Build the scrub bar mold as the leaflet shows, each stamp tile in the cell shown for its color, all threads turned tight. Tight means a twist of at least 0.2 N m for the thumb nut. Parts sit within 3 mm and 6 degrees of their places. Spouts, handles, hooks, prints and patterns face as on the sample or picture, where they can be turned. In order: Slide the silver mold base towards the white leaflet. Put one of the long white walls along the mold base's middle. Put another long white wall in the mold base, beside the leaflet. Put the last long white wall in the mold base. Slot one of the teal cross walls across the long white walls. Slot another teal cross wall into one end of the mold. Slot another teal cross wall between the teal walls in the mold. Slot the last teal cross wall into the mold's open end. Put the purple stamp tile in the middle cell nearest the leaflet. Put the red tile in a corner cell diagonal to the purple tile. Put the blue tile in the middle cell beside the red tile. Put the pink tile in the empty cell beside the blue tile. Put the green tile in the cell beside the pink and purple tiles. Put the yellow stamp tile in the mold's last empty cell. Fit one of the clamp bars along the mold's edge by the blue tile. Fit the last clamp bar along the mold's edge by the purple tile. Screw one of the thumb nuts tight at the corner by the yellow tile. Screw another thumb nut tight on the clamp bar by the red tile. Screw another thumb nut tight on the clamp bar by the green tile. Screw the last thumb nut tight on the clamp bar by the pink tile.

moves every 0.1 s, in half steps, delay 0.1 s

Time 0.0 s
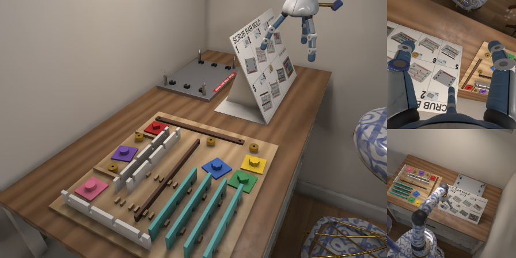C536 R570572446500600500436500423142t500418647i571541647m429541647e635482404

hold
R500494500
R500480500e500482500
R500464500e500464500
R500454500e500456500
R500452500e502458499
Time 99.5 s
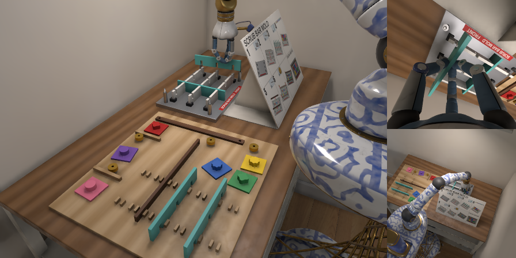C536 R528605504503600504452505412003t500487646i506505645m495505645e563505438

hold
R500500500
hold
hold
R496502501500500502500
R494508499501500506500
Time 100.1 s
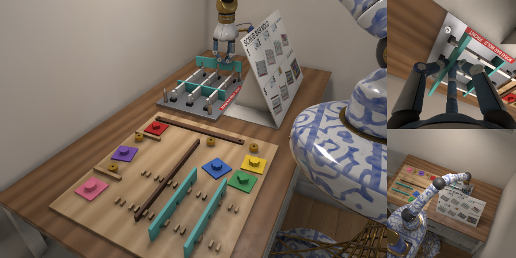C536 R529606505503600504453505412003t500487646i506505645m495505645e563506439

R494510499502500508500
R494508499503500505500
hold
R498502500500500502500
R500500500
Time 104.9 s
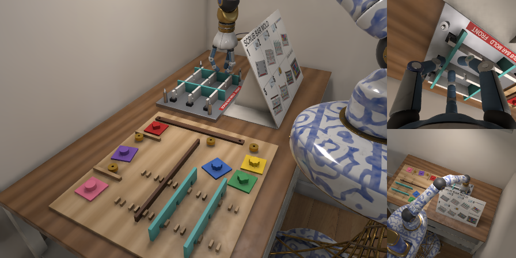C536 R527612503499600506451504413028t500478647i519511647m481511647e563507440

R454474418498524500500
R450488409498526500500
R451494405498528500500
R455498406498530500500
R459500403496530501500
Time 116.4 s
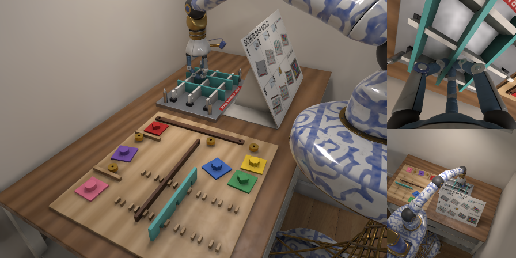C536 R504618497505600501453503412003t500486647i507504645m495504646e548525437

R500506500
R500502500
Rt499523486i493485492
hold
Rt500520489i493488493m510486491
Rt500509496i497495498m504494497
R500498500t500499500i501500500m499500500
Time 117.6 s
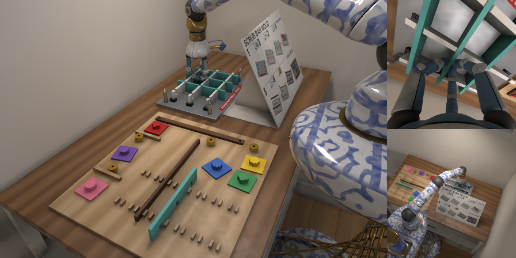C536 R504620497505600501453503412008t500483648i509506645m493506646e548525437

R500494500t500493499
R500492500t500498500m492504500
R500492500
R500494500m498500500
Ri501500500
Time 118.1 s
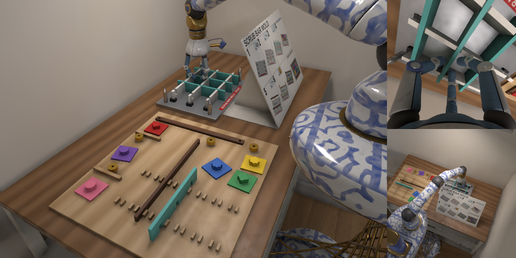C536 R504618497505600501453503412027t500477647i518511646m482511646e548524437

hold
hold
R501482496500502500500
R499462488500504500500
R495458460500512500500
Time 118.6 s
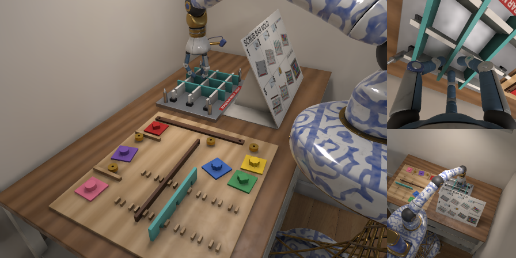C536 R504615497505600501452503412028t500478647i519511646m481511646e548523437

R491466428500522500500
R488478404500528500500
R486492395500530502500e484436432
R485498393500532502500
R485498391500532500500
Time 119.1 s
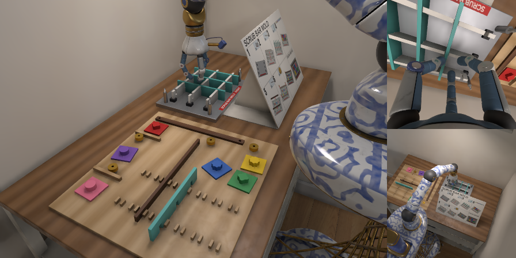C536 R501609474504600501433503426028t500478647i519511646m481511646e546505423

R485500393500532500500
R485500393498532500500
R485498393498532500500
R485498393500532500500
R485500391500530500500
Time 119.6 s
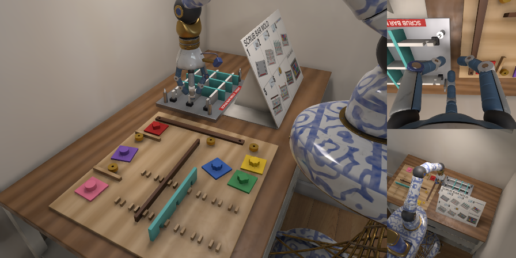C536 R497608443503600501413503450028t500478647i519511646m481511646e544494405

R485500391498530500500
R485498393498532500500e497486433
R487498392498532500500e498488429
R485500393500532500500
R486500395500532500500
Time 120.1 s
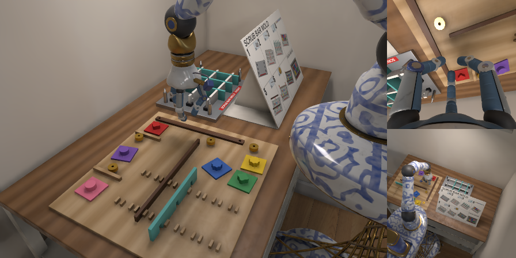C536 R493608413502600500402502478028t500478647i519511646m481511646e543489386

R485500393498532500500
R485500393498532500500
R485500393500530502500
R485502393500530502500
R485502393498532500500
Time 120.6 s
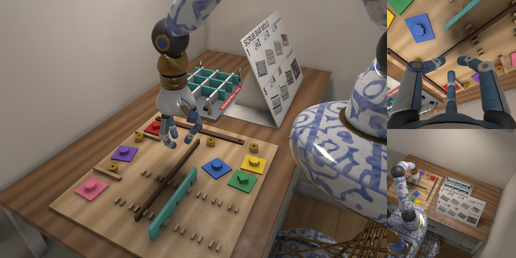C536 R489608383501600500400501509028t500478647i519511646m481511646e544488368

R485504393498532500500
R486506395498530500500e505516435
R486508398498530500500
R488514412499526502500
R490516430500520502500
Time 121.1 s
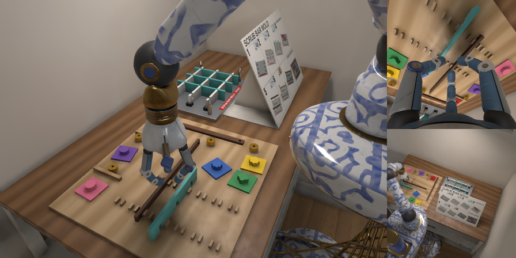C536 R485610353501600499407501538028t500478647i519511646m481511646e545492350

R493516454500514500500
R498516476498508500500
R500510492
hold
hold
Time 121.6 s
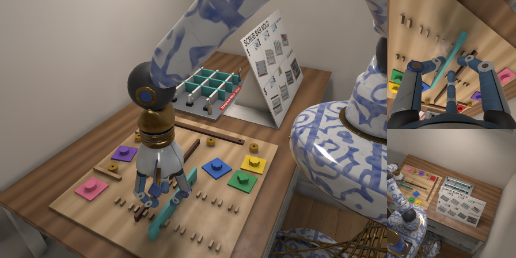C536 R484614345500600499411500546028t500478647i519511646m481511646e544496344

hold
hold
R499516502
R499532502502500500500
R499534502
R502526500
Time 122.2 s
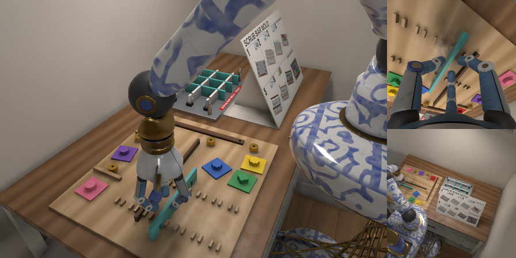C536 R484619345500600500411500546028t500478647i519511646m481511646e543498343

R502514500
R500504500
hold
Rt500503500i498499501m502499501
Rt500505500i496498501m504498501
Rt500505500i496498500m504498500
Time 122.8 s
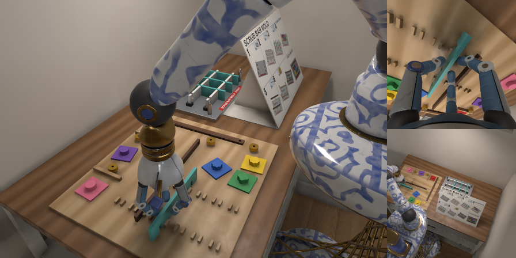C536 R484622345500600500411500546027t500478647i519511646m481511646e541500343

Rt500505500i495497500m505497500
Rt500505500i495497500m505497500
Rt500505500i495497500m505497500
Rt500506500i495497500m505497500
Rt500500499i499499499m506497499
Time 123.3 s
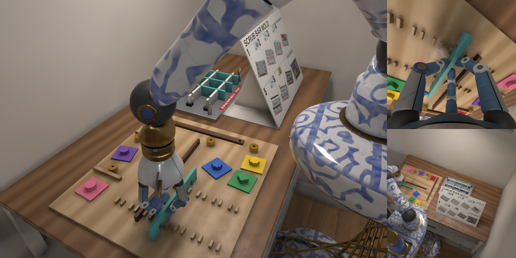C536 R484621345500600500411500546013t500486647i513507647m487508647e541500343

Rm506496499
Rm506496499
Rt500505498i495497498m504497497
Rt500513495i487492493m512492492
Rt500519491i480488487m519488485
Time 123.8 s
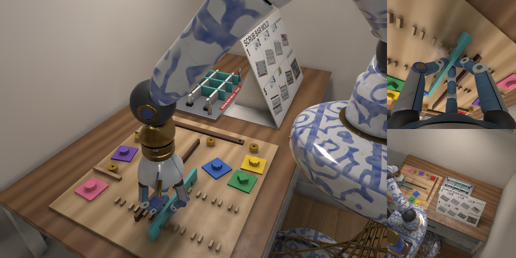C536 R484621345500600500411500546009t500484647i511506646m492506647e541500343

Rt500520489i480487485m520486484
Ri482487487
Ri483487487m518486485
hold
Rm517486486
hold
R500496500
R500482500
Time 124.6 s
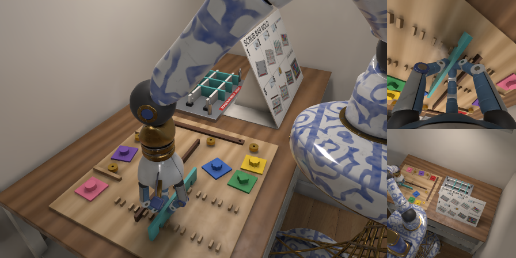C536 R484621345500600500411500546003t500487646i506505645m495505645e541500343

R501464506
R502444524500508500500
R503434547500518500500i482488486m519487485
R504442571500526500500
R506456589500532498500e509476531
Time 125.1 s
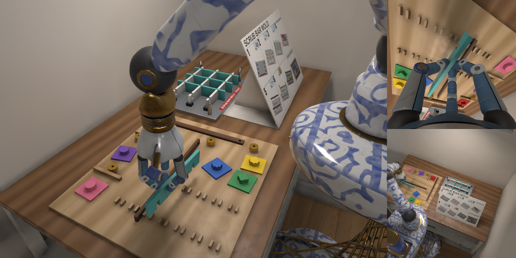C536 R484609352500600500416500554003t500487646i506505645m495505645e546493346

R504470598500536498500e501486531
R505480600500536500500
R505486600500536500500
R505490600500536498500
R505492600500536498500
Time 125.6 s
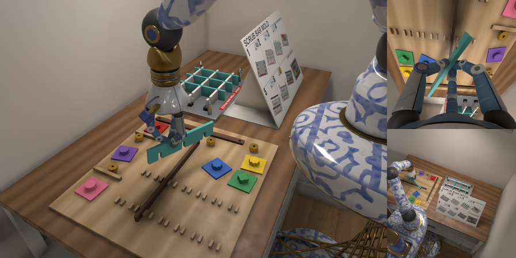C536 R486602379500600499439501579003t500487646i506505645m495505645e546488356

R505494600502536500500
R504496598502536500500
R504498598500536500500
R505500600500536500500e476518537
R505500600502536500500
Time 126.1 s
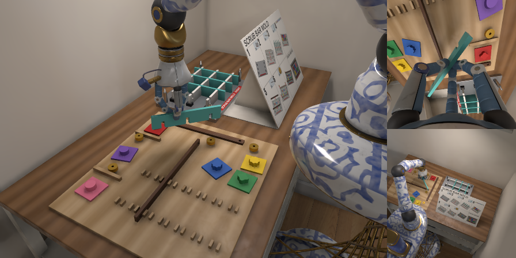C536 R487601407500600498470501596003t500487646i506505645m495505645e541490368

R504500598502536500500
R505498600500536500500
R505498600500536500500
R505500600500536500500
R504500598500536500500
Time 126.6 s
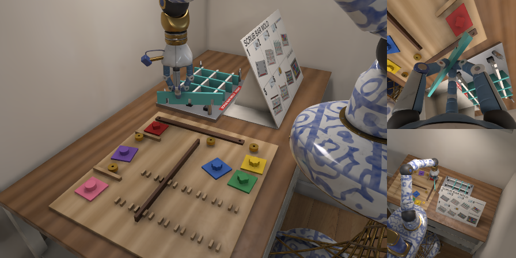C536 R488601435501600498505502600003t500487646i506505645m495505645e535497381

R504500598502536500500
R504504598502534500500
R505508593500532500500e487548560
R504512579500528500500
R502516563502524500500
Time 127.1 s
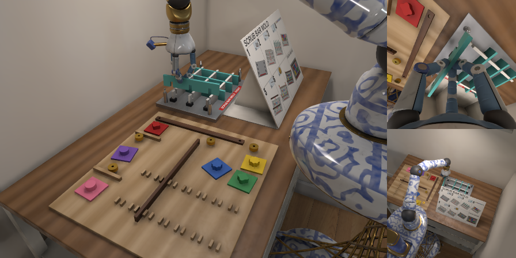C536 R489603462501600498538502593003t500487646i506505645m495505645e530508398

R501518539502516501500
R503518520500506502500
R501510506
hold
hold
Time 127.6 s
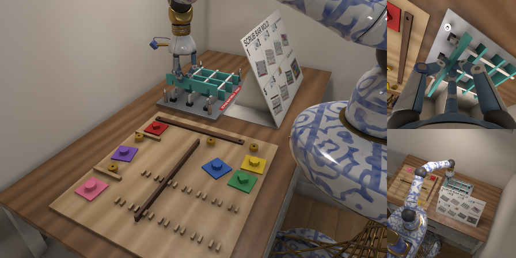C536 R489607469500600498546502589003t500487646i506505645m495505645e530515406

R500498500
hold
R502504500498502500500
R504508501498502499500
R504510501498500499500
R502508501496500499500
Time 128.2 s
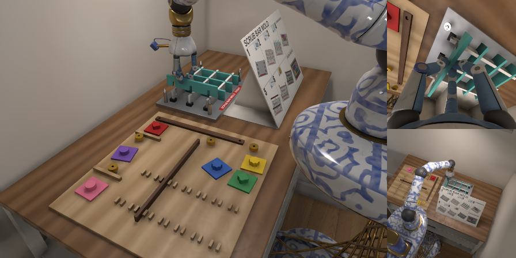C536 R490608469501600497547502588003t500487646i506505645m495505645e530516406

R502508501
R500510500
R500512498
R500510500
R502510501
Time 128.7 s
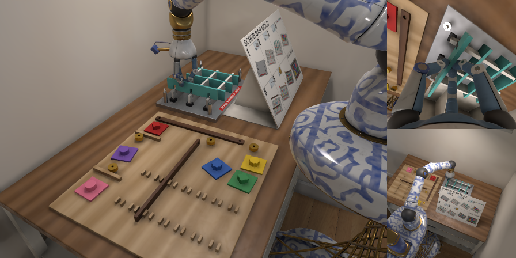C536 R490611469501600495547504588003t500487646i506505645m495505645e529518408

R500510500
R500510500
R500510500
R502510500
R502510500
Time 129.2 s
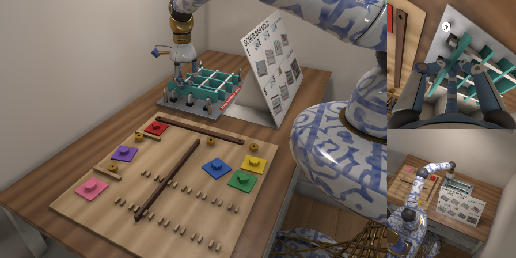C536 R490614470501600495547504588003t500487646i506505645m495505645e529519408

R500510500
R500510500
R500510500
R500510500
R500510500
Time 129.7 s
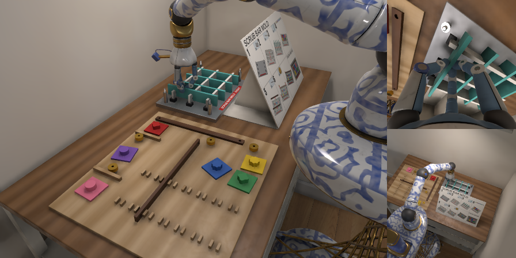C536 R490617469501600495547504588003t500487646i506505645m495505645e529521409

R500510500
R500510500
R502510500
R502506500
R500502500
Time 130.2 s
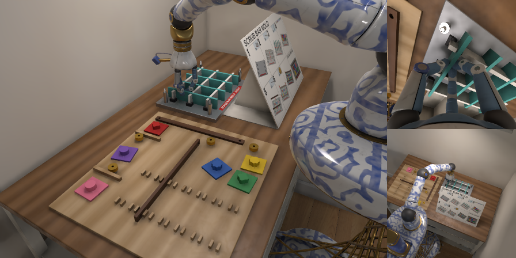C536 R490620469501600495547504588003t500487646i506505645m495505645e528522409

Ri483487487m518486485
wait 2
Rt500510495i491493494m510492493
R500498500t500501500i499500500m501500500
R500496500t500499500i501500500m499500500
Rt500499500i501501500m499501500
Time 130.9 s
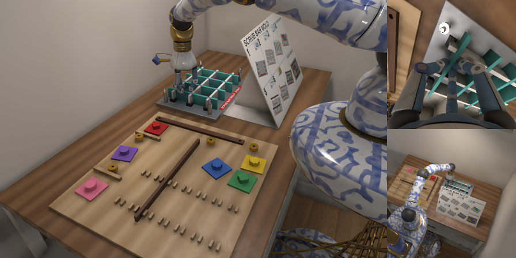C536 R490620469501600495547504588005t500486647i507506645m494506646e528523409

R500496500t500498499i502501499m498501499
Rt500498499i502501499m498501499
R502496500t500492499i509504500m490504500
R502494500t500493500i509504502m489504501
R500492500t500496500i508503502
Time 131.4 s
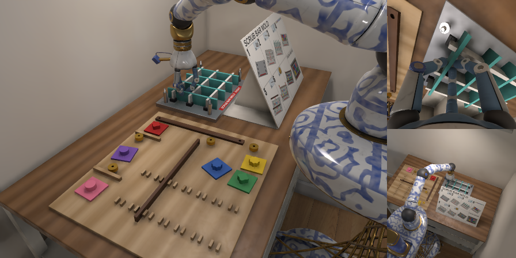C536 R490619469501600495547504588017t500480646i512509645m488509645e528522409

R500492500i505502501
R500494500
Ri502500500
hold
hold
R500482500
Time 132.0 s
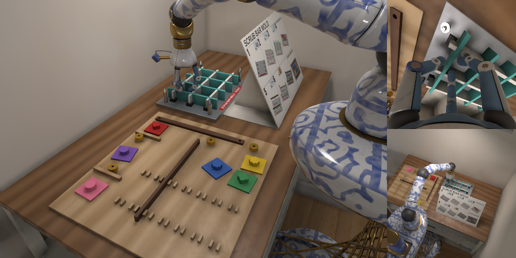C536 R490618469501600495547504588028t500478646i519511646m482511646e529521409

R499466496t500497500i503502500m497501500
R485470471500498500500t500495500i505503500m495502500
R466480442500494500500t500496500e489484453
R455488422502492500500e484488440
R451496415502492500500e486490440
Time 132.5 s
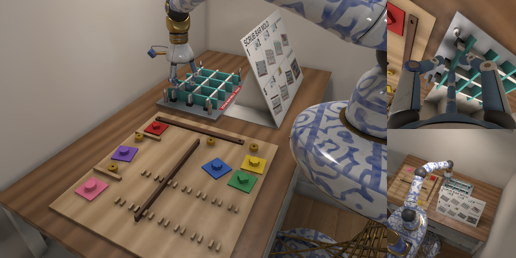C536 R486612463501600496545504589036t500474646i523513646m478513646e528517403

R450500411500492500500e489494443
R450500411500492500500e489498445
R450500411502490501500
R449500413502490501500
R449500413500492500500
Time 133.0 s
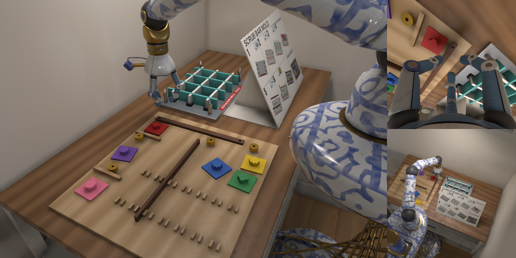C536 R473611439501600498538502593038t500473646i524514646m477513646e525515387

R451502413500492500500
R451504413500490502500
R451506413500490502500
R452510417502492500500
R455514422502492500500e489536463
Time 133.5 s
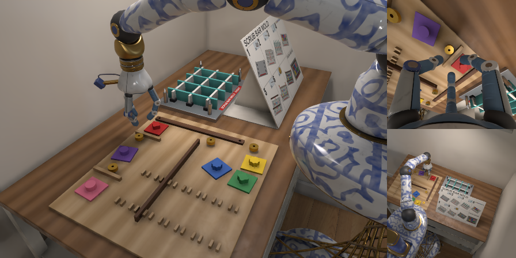C536 R459612414500600499529501596038t500473646i524514646m477513646e523518375

R462520435500494502500
R472524449500496502500
R483522471
R493520487498498500500
R499512496
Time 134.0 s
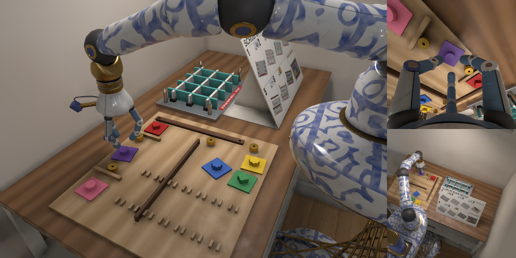C536 R450618398500600501525499597038t500473646i524514646m477513646e520527369

hold
hold
hold
hold
R502512501500500502500
R506526501
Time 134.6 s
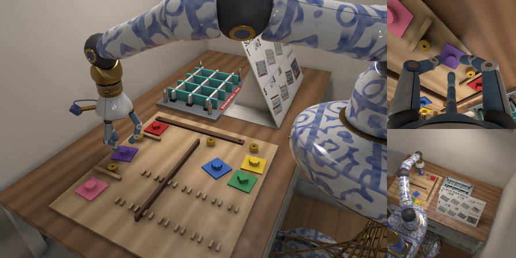C536 R449619397500600500524500597038t500473646i524514646m477513646e520528369

R504528501
R502522500
R500512500
hold
hold
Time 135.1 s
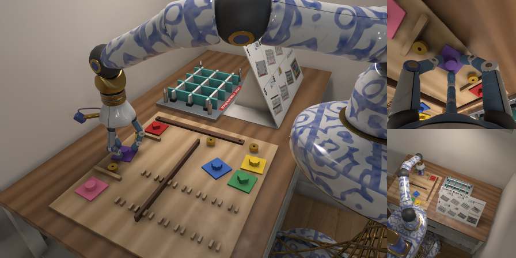C536 R450625398500600500524500597038t500473646i524514646m477513646e520530369

Rt500502500i498499500m502499500
Rt500505500i496498500m504498500
hold
Rt500505500i496498500m504498500
Rt500505500i496498500m504498500
Ri496498500m504498500
Rt500505500i496498500m504498500
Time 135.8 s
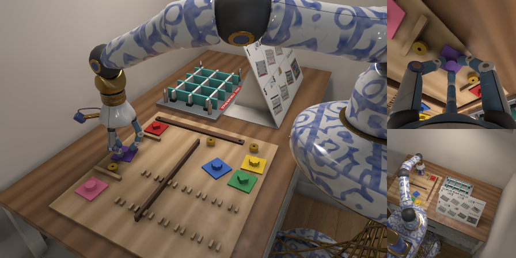C536 R450625398499600500524500597027t500480646i519511646m481511646e520530369

Rt500499500i496498500m500499500
Rt500505498i494496497m507496497
Rt500511495i487492493m514492493
Rt500514493i485491491m517491490
Rt500510495i488493494m513493493
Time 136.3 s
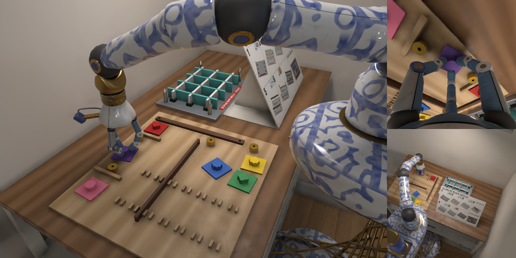C536 R450625398500600500524500597021t500482646i516509646m483509647e520530369

hold
hold
R502482501i488494494
R505462505500502500500
R520444522
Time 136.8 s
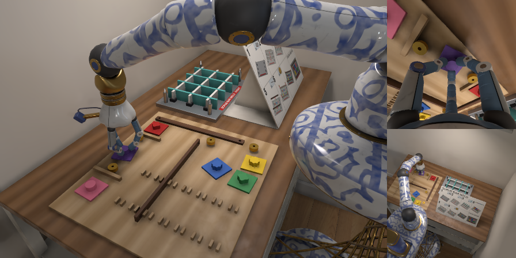C536 R450624398500600500524500597021t500482646i516509646m484510646e520529368

R535438543500504500500
R548446563500506500500t500510495i487493493m513492493
R557460575502506500500t500511495i486493492m514491492
R562472580502506500500t500513494i484492491m516490491e517460519
R564482580500508498500t500514493i483491490m518489490e516468523
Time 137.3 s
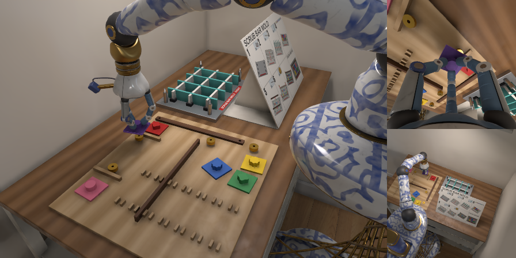C536 R461610411499600500528500596020t500482646i516509646m484509646e525514371

R564488581500508498500e514472532
R565490583500506500500e513476536
R564494581500506500500
R565496583501508498500
R565498583501508498500
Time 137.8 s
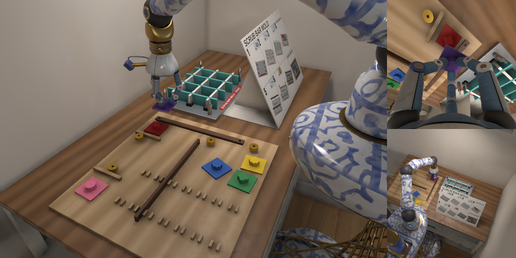C536 R478606434499600500534501594020t500483646i516509646m484509646e529507380

R564500581500508500500
R565500583500508500500
R565500583502506500500
R564500581502506500500e509504549
R564500581500508500500e510508551
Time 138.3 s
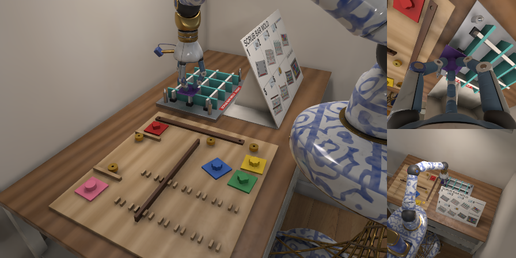C536 R496606457499600500541500591020t500483646i516509646m484509646e532504394

R562500582500508500500
R561504578502506500500
R552508566502506500500
R539514551
R524518531
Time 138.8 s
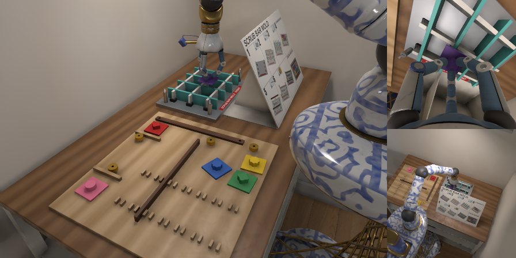C536 R513607479499600500547500588020t500483646i516509646m484509646e536507409

R512518516502502500500
R503510505
hold
hold
hold
R501504498498498499500
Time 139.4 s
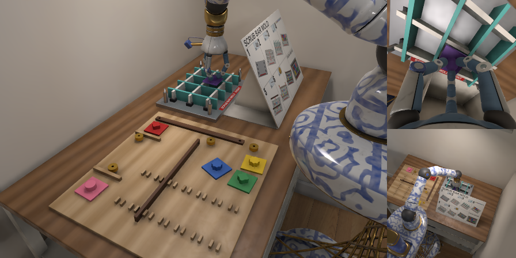C536 R516611483499600501548499588020t500483646i516509646m484509646e536509413

R501508498497496497500
R500510498
R498510499
R500510500
R500510500
